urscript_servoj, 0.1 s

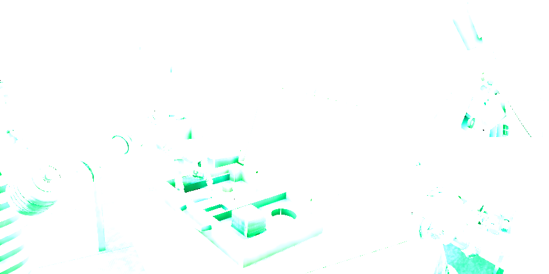R joints -3 39 107 0 -78 23, 402 -509 46, -16 -43 -89, 94 -35 0, 51, tips 15 1 124, 14 90 126, 6 45 62, -10 42 56, -22 42 51. Torso joints 376. Base. Camera -340 -1059 495, 78 55 -31, 58 -81 2
servoj([-0.0496, 0.6811, 1.8698, -0.0067, -1.3645, 0.4035])
rq_move(118)
set_thumb([0.015, 0.001, 0.124])
set_index([0.014, 0.090, 0.126])
set_middle([0.006, 0.045, 0.062])
set_ring([-0.010, 0.042, 0.056])
set_little([-0.022, 0.042, 0.051])
set_torso([0.376])
set_base([0.000, 0.000, 0.0000])

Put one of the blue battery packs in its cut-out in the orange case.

servoj([-0.0753, 0.7456, 1.9845, 0.0575, -1.4056, 0.3693])
rq_move(95)
set_thumb([0.015, -0.004, 0.124])
set_index([0.014, 0.098, 0.126])
set_middle([0.006, 0.043, 0.070])
set_ring([-0.010, 0.041, 0.062])
set_little([-0.021, 0.040, 0.055])
set_base([0.000, 0.000, -0.0002])
